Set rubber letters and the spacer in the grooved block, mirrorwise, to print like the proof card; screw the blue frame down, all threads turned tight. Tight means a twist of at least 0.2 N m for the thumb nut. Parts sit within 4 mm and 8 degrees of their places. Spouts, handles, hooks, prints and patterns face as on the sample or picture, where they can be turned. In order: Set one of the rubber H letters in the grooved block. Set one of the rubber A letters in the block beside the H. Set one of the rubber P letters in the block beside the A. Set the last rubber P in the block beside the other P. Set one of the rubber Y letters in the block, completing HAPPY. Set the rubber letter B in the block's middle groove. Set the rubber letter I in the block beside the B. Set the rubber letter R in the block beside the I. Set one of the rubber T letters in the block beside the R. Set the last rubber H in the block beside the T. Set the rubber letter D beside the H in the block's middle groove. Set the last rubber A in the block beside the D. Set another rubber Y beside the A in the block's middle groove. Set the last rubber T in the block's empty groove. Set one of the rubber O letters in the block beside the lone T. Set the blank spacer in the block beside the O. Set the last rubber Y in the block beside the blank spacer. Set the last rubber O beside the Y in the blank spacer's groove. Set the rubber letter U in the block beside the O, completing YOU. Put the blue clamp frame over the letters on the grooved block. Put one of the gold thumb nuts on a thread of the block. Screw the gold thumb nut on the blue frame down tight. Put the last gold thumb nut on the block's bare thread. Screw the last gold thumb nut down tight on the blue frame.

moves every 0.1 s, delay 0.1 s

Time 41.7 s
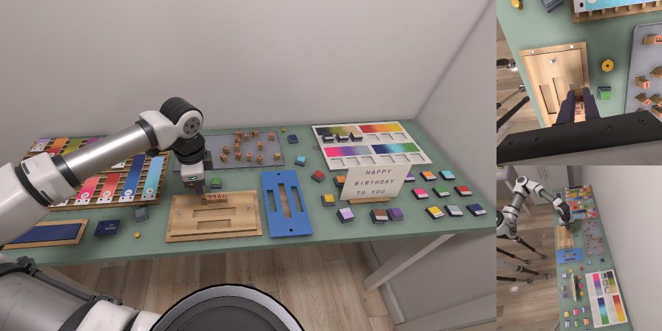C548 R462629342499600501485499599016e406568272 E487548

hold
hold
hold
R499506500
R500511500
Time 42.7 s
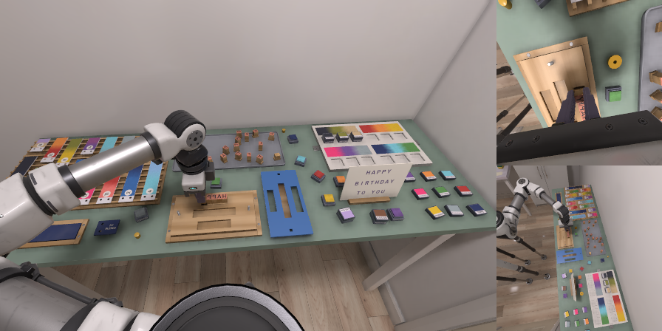C548 R463635340499600500491500600016e405571272 E487548

R501505500
R501504500
R500504500
hold
R500501500
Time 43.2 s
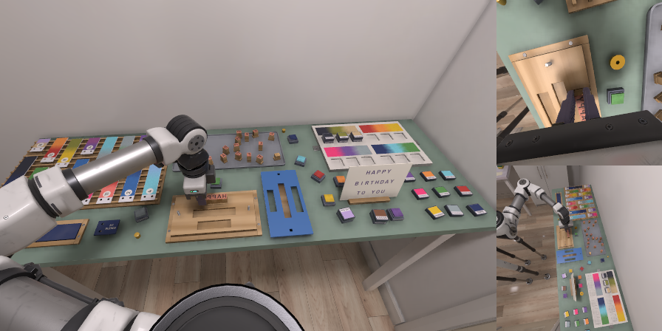C548 R463638340499600500491500600016e405572272 E487548

hold
hold
R500500500500500500510
R500500500500500500509
hold
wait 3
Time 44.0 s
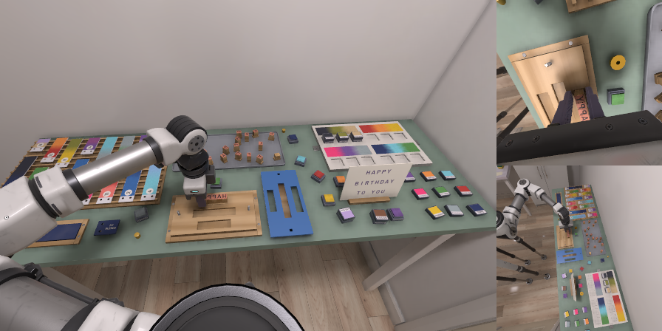C548 R463638340499600500491500600025e405572272 E487548

R500497500
R500490500
R500485501
R500485502
R502489507500498500500
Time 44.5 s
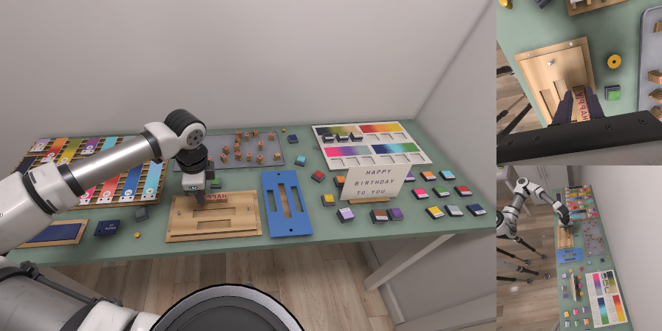C548 R463633341499600500491499600025e405570272 E487548

R504495515500494500500
R506499530500487500500
R510500547500479500500
R514501559500473500500
R516503564501471500500
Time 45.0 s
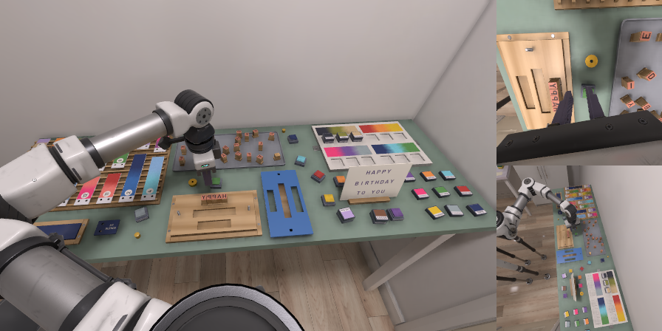C548 R467631357499600500467500594025e410568284 E487548

R515504565501471500500
R514505564501471499500
R512506553501476500500
R509505537501483500500
R505503521501491500500
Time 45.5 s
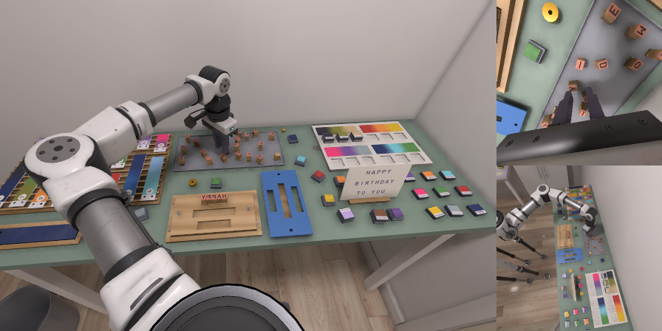C548 R474634388500600499426500568025e427570310 E487548

R501502508501496500500
hold
R499500500
hold
R500502500
R500506500500499500500
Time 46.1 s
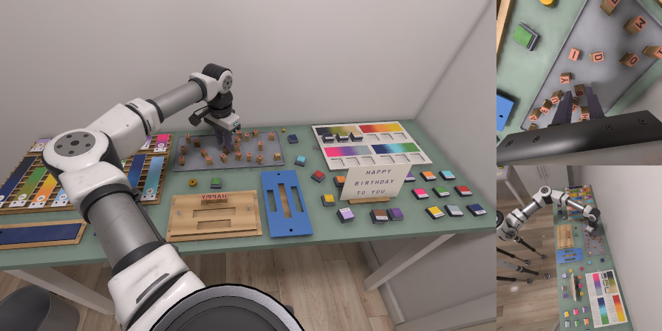C548 R475634392500600500423500563025e431571313 E487548

R500510500
R500512500
R500510500
R500506500
R500503500500500500484
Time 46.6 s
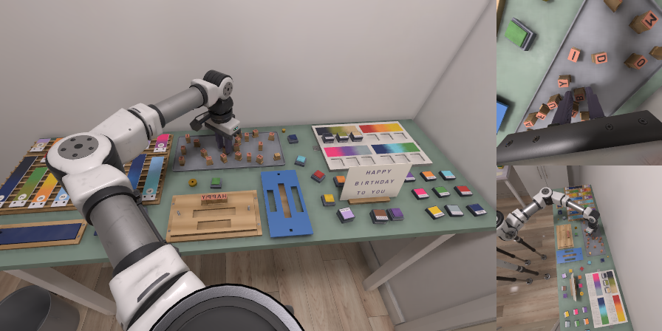C548 R475639391500600500422500563025e431573314 E487548

hold
hold
hold
hold
hold
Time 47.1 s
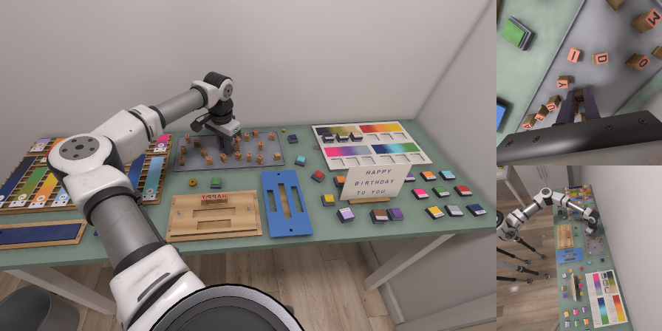C548 R475640392500600500422500563016e431574314 E487548

R500495500500500500493
R500486500
R500479499
R500476498
R501481493500502500500
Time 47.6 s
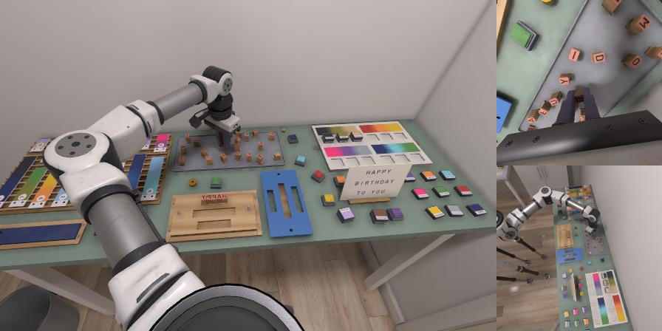C548 R475635391500600500422500563016e431571313 E487548

R502490486500505500500
R504496474500510500500e486500486
R506496459499516500500
R507497447499521500500
R507497442499523500500
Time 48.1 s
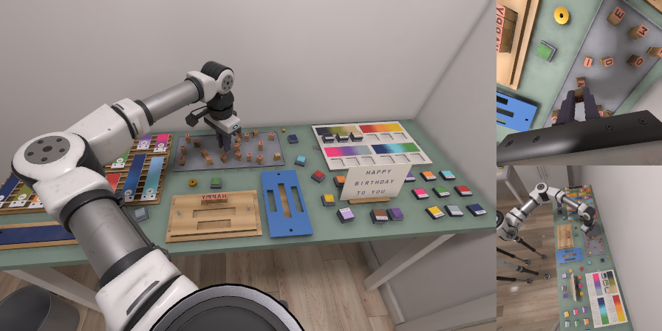C548 R476629380500600500432500574016e425568306 E487548

R507499440499524500500
R508500440499524500500
R508501441499523500500
R508503443499523500500
R506503453499519500500
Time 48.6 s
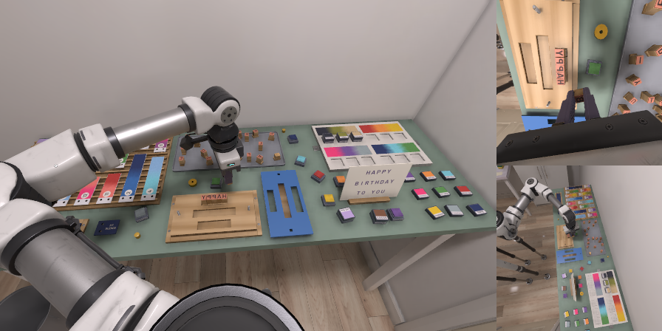C548 R480628348499600501470499595016e413566289 E487548

R504503468499513500500
R503503482499507500500
R502502493500503500500
R500500498
hold
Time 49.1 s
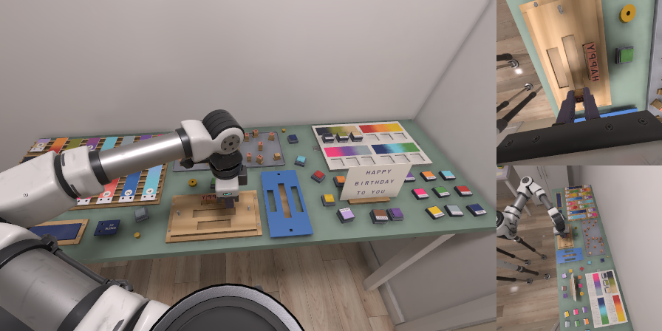C548 R483629333499600501491499600016e409567282 E487548

R500500500
R500503501
R500508501
R500511500e499510501
R500512500
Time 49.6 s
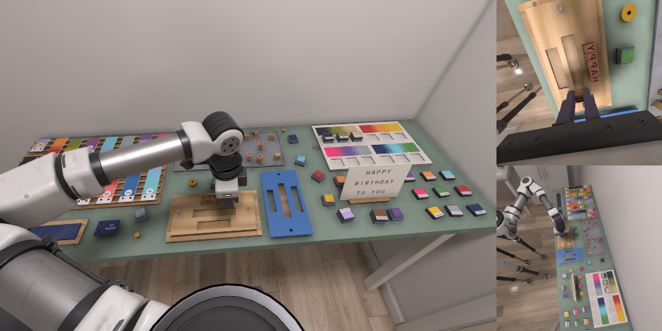C548 R482631333499600501491499600016e409568282 E487548

R500511500
R501508500
R501506500
R500506500
R501505500
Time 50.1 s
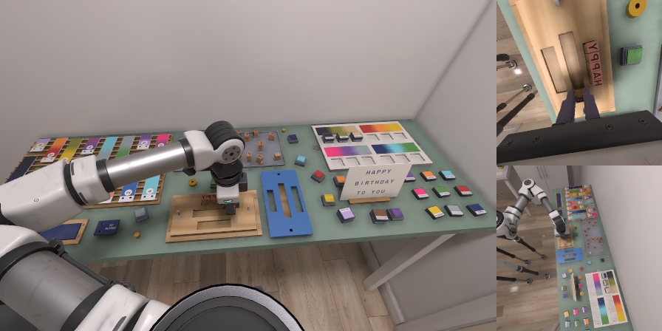C548 R483636333499600501491499600016e409571283 E487548

R501504500
R501503500
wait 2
R500501500500500500510
R500501500500500500509
hold
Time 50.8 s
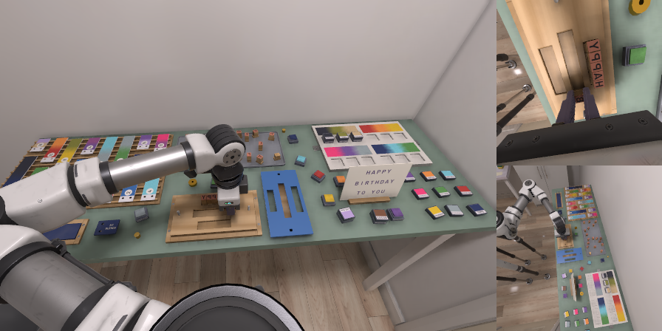C548 R483638333499600501491499600016e409572283 E487548

hold
hold
hold
R500496500
R500490500
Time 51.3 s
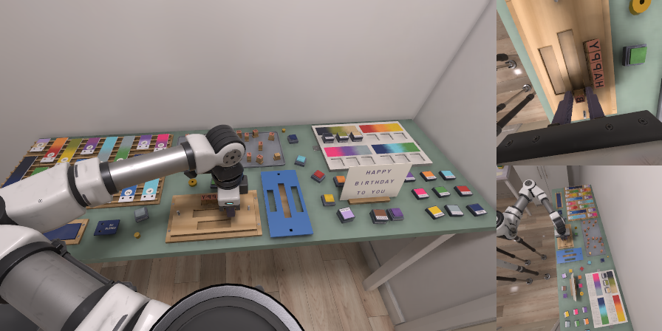C548 R483638333499600501491499600025e409572283 E487548

R500486501
R499485502
R497489507500504500500
R494494514500511500500
R489498528500523500500
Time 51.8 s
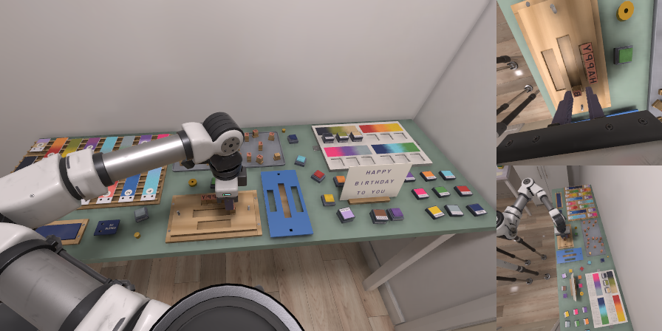C548 R482631335499600501495499600025e409569283 E487548

R482500544500536500500
R476502555500546500500
R474503560500551500500
R474504561500552500500
R475505560500550500500
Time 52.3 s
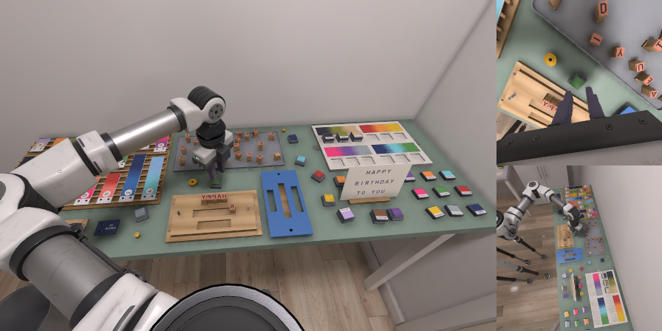C548 R471632361500600500566500575025e413572291 E487548

R479505550501542501500
R485505534501529501500
R491503519501517501500
R496501508
hold
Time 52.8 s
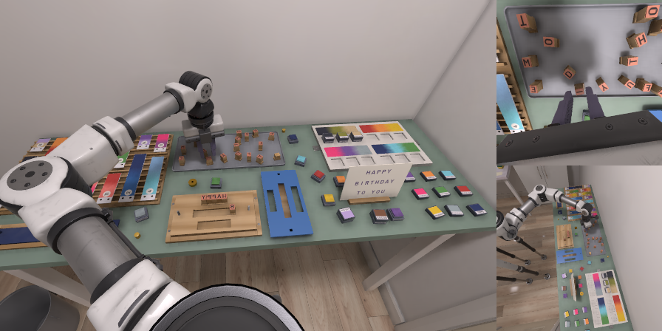C548 R462634381500600500596500528025e420575302 E487548

hold
hold
R500505500500501500500
R500509500
R501512500
R501511500
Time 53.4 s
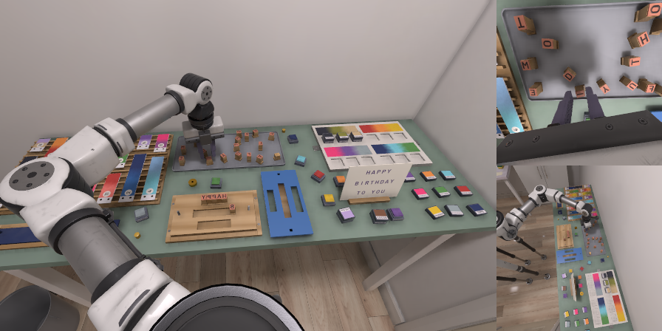C548 R462636381500600500596500527025e420576302 E487548

R500508500
R500505500500500500484
hold
hold
hold
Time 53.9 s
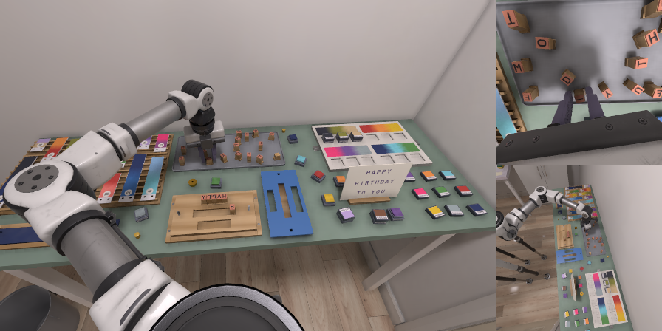C548 R462640381500600500596500527020e420578302 E487548

hold
hold
R500498500500500500493
R500490500
R500482500
R500478498
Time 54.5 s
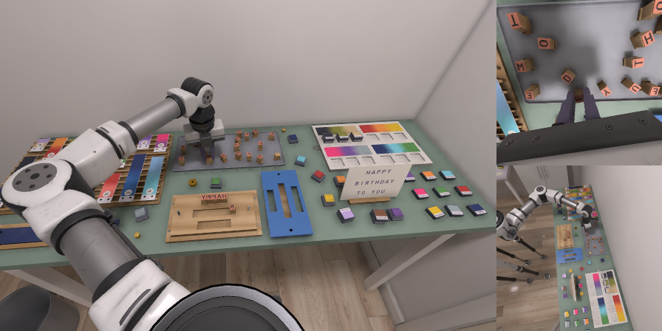C548 R462637381500600500596500527016e420577302 E487548

R501478496500499500500
R503485489500493500500
R507492480500484499500
R512495465500470499500
R517496450500458500500e484496474
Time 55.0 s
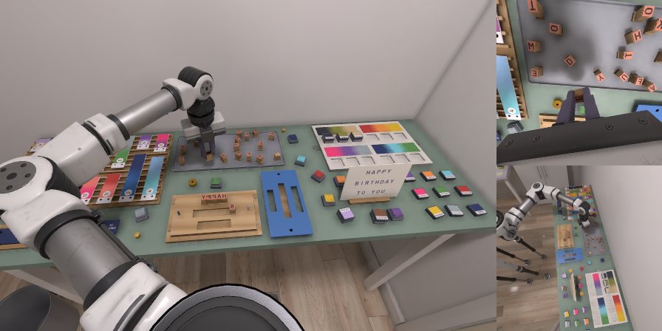C548 R465629374500600501590500543016e418572299 E487548

R520498441500451500500
R521500438499448499500
R521501439499449499500
R519502443499453499500
R514504457499464499500
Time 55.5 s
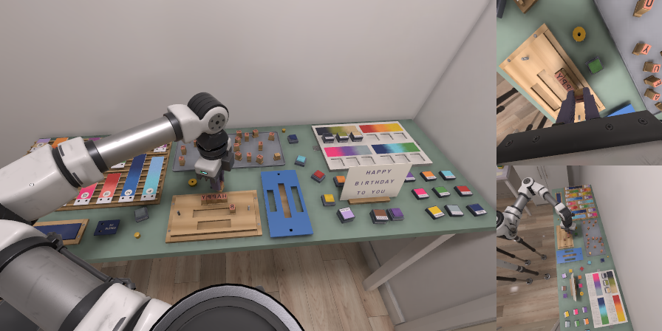C548 R476628343499600501521499598016e410568284 E487548

R509504473499477500500
R505502487499489500500
R502501496500496500500
R500500500
hold
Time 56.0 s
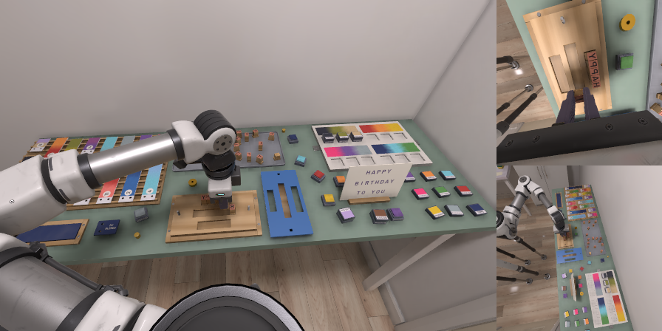C548 R479629333499600501491499600016e408566278 E487548

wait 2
R500505500
R499511500
R500513500
R500512500
R500509500
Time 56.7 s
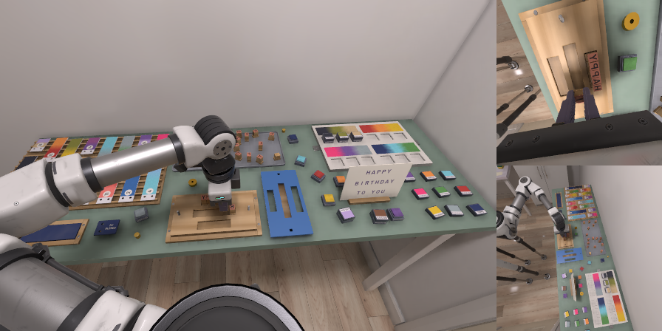C548 R479633333499600501491499600016e408567279 E487548

R501507500
R501506500
R501505500
R502504500
R502504500
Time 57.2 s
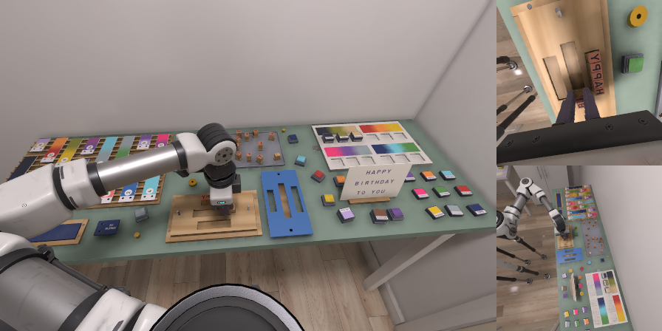C548 R479637333499600501491499600016e408569279 E487548

hold
hold
R500501500500500500510
R500501500500500500509
hold
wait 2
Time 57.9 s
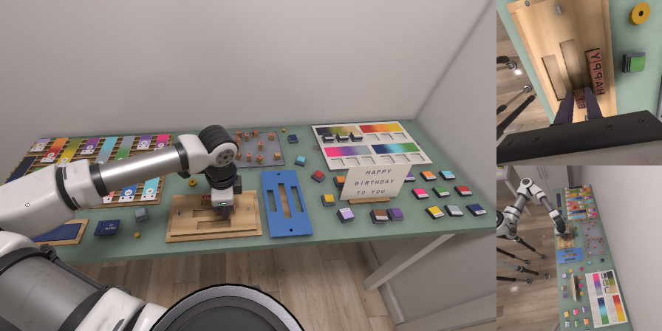C548 R480638333499600501491499600026e408570280 E487548

hold
R500498500
R500493500
R500487501
R501485502
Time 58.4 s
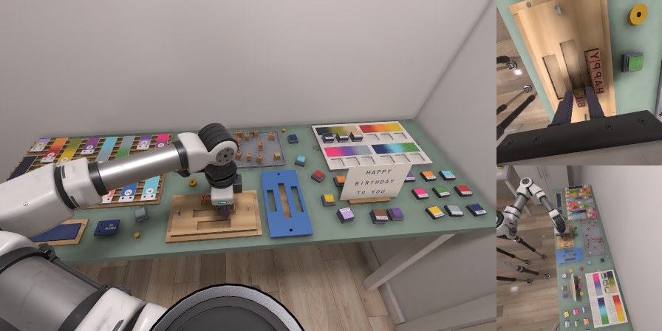C548 R480636333499600501491499600025e408569280 E487548

R501487504500501500500
R503492510500504500500
R505497518500507500500
R508499533500513500500
R512500547500519500500
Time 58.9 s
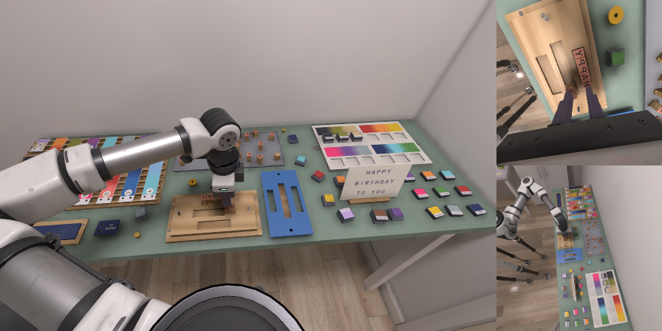C548 R481631339499600501499499600025e410567283 E487548

R514500554500523500500
R514501557500524500500
R515501558500524500500
R515502558501524500500
R515502558501524500500
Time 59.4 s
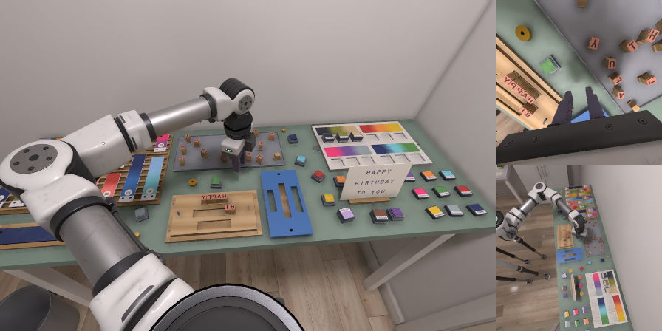C548 R489631369500600500541500591025e423569305 E487548

R514502558501524500500
R515502558501524500500
R515503558501524500500
R514504557501524500500
R512504553501522501500
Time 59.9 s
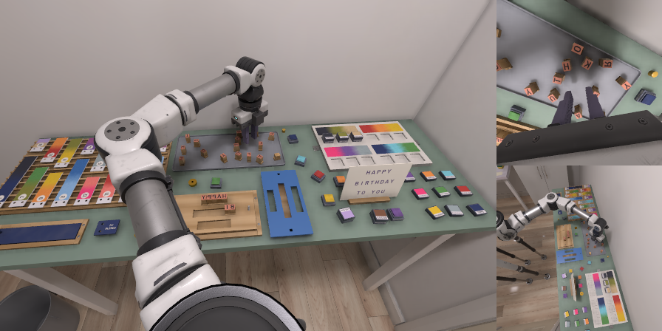C548 R497633400501600499577500564025e444573324 E487548

R509503540502516501500
R506502525502510500500
R502501512501505500500
hold
hold
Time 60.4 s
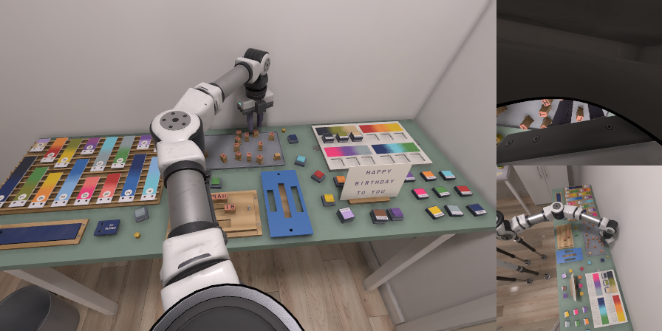C548 R500634415500600500589500546025e463575333 E487548

hold
R500505500
R500510500
R500512500
R500511500
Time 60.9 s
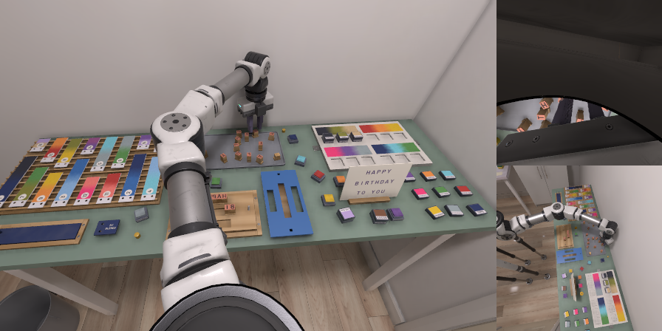C548 R500637415500600500589500546025e463576333 E487548

R500508500
R500505500500500500484
hold
hold
R500500500
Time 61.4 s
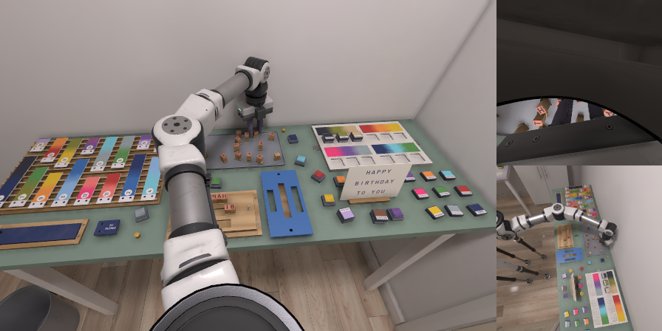C548 R500640415500600500589500546020e463578333 E487548

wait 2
R500499500500500500493
R500490500
R500481500
R499477498
R499478496500499500500
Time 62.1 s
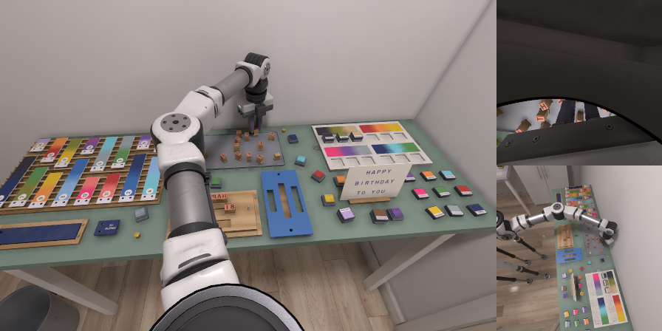C548 R500636415500600500589500546016e463576333 E487548

R497486490500496500500
R494494481500493500500
R490497467500487500500
R486497453499481499500
R483498445499477499500e449497469
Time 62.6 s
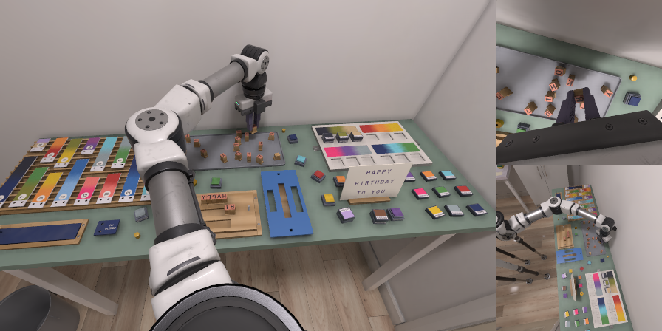C548 R498629406500600501583500556016e453571328 E487548

R482498443499476499500e452497466
R483498442499476500500e457497465
R482499441499476500500
R482500441499476500500
R482500442499476499500
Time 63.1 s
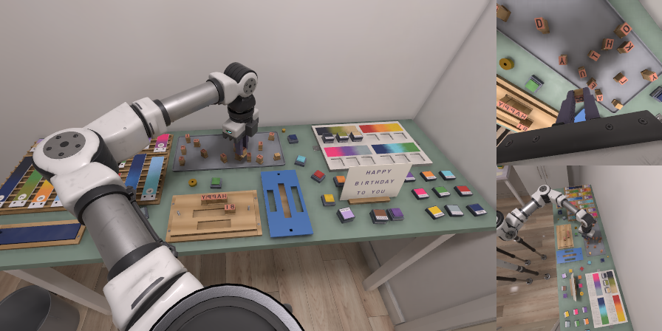C548 R489628376500600501551499586016e427569310 E487548

R483501442499476499500
R483501442499476500500
R483502444499476500500
R484503448499478500500
R488502461499484500500
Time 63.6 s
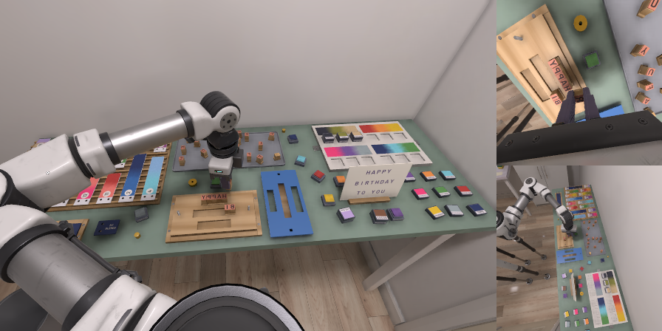C548 R479628345499600501509499600016e411566286 E487548

R493502475499489500500
R497501489
R499501497
hold
hold
R499505500
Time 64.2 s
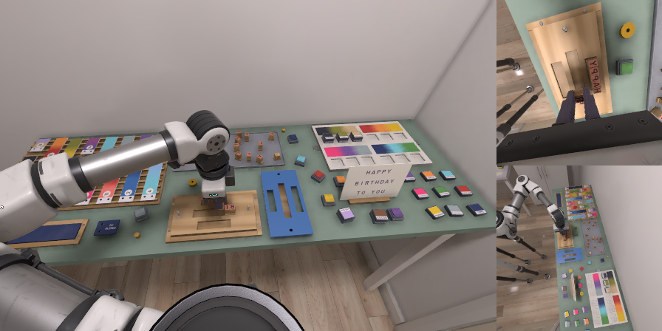C548 R476629332499600500492500600016e407565275 E487548

R499510500
R499512500
R500512500
R501509500
R501507500
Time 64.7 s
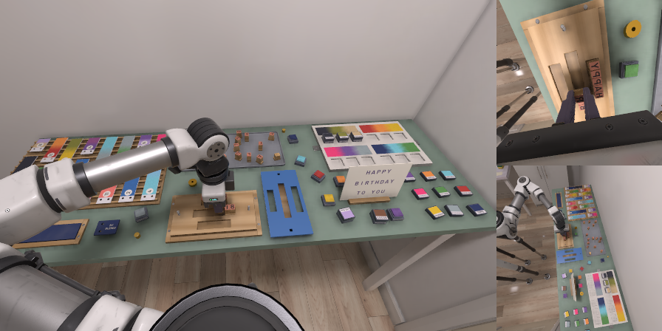C548 R475634332499600500492500600016e407568276 E487548

R500506500
R500505500
R501504500
R502504500
hold
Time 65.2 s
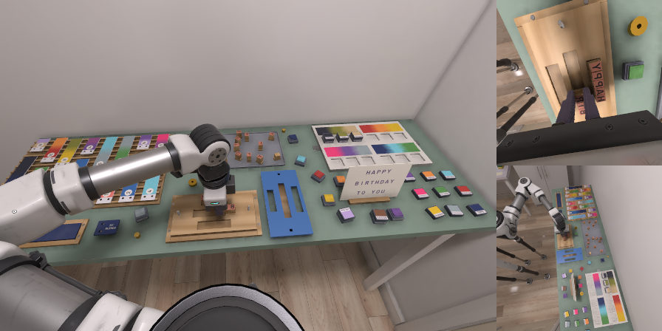C548 R476637332499600500492499600016e407569276 E487548

R501501500
hold
hold
R501501500500500499510
R501501500500500499509
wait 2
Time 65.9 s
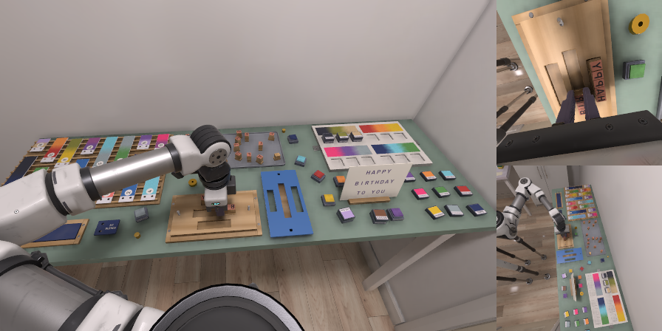C548 R476638333500600500492500600018e407570277 E487548

hold
hold
R500496500
R500490501
R500486501
R500485502
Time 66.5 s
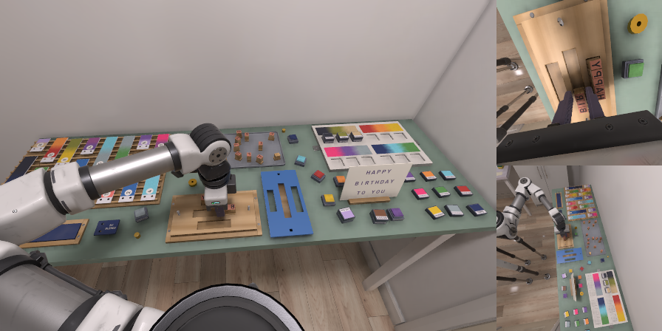C548 R476636333500600500492500600025e407569276 E487548

R500489507500496501500
R501494515500489501500
R504498528500478500500e508501522
R506500544500465499500
R508501555500456500500
